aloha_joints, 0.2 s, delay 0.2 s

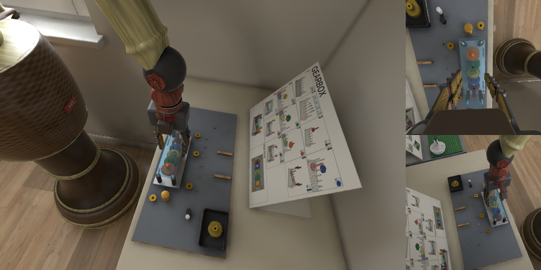R joints 12 27 40 85 0 28 82, 575 -119 101, -1 0 -100, -100 8 1, 58. Torso joints 351. Base. Camera 661 -419 606, 0 57 -82, 99 8 6
[0.215, 0.477, 0.703, 1.476, -0.004, 0.490, 1.437, 0.44, 0.351, 0.000, 0.000, 0.000]

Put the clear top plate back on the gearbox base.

[0.215, 0.491, 0.709, 1.470, -0.004, 0.476, 1.438, 0.36, 0.351, 0.000, 0.000, 0.000]
